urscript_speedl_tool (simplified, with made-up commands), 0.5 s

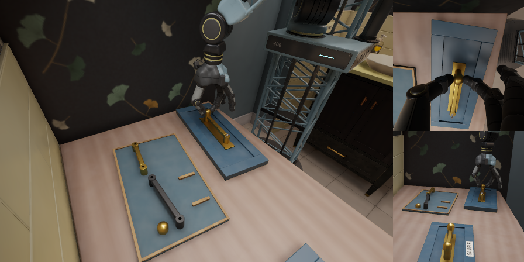R 63 385 635, 0 100 0, 86 0 52, 19, tips 0 -23 176, 30 94 176, 0 19 178, -30 94 176. Base. Camera 461, 3 61 79, 100 -5 0

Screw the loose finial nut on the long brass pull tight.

speedl(in_tool([0.000, 0.000, 0.000, 0.00, 0.00, -0.30]), a=5)
rq_move(219)
set_thumb([0.000, -0.022, 0.007])
set_index([0.000, 0.000, 0.000])
set_middle([0.000, 0.033, 0.012])
set_ring([0.000, 0.000, 0.000])
set_base([0.000, 0.000, 0.000])
